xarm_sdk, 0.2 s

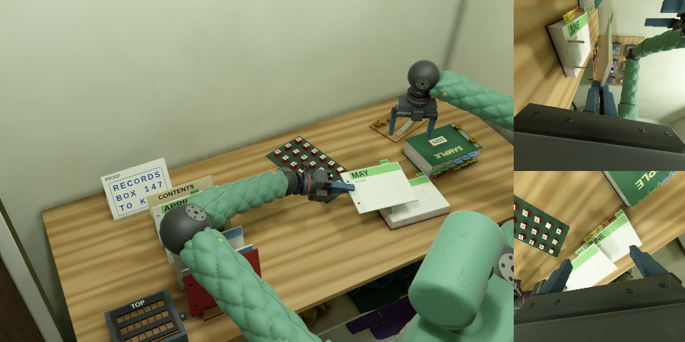R 550 -571 258, 0 0 -100, -75 -66 0, 102. L 582 -342 143, -66 -73 -17, -26 0 97, 5. Base. Camera -101 680 1388, 52 -49 -70, -68 -73 -1
right.set_servo_cartesian([549.9, -570.9, 258.0, -179.9, 0.1, -48.3])
right.set_gripper_position(790)
left.set_servo_cartesian([581.7, -342.4, 142.6, 100.0, -11.0, -43.9])
left.set_gripper_position(35)
base.move(0.0, 0.0, 0.0)

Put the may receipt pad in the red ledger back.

right.set_servo_cartesian([549.7, -571.2, 258.0, -179.8, 0.1, -48.3])
left.set_servo_cartesian([559.4, -390.7, 123.5, 98.1, -5.8, -43.6])
left.set_gripper_position(0)
base.move(0.1, 0.1, 0.0)
